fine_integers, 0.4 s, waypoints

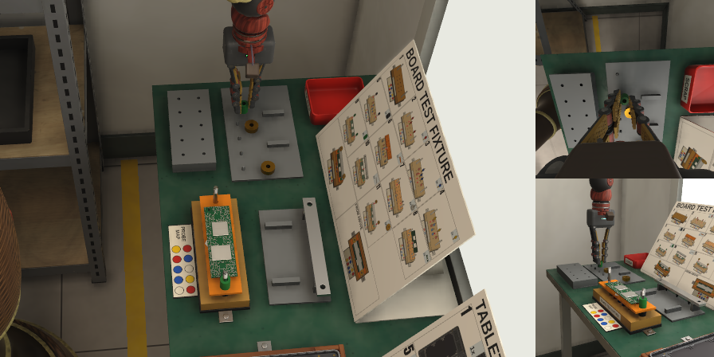R 713 -35 53, -1 0 -100, 86 -51 -1, 15. Camera -51 -949 1386, 41 44 -80, 79 -61 7
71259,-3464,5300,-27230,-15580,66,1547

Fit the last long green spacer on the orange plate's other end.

69679,-4750,12188,-27651,-14873,174,26
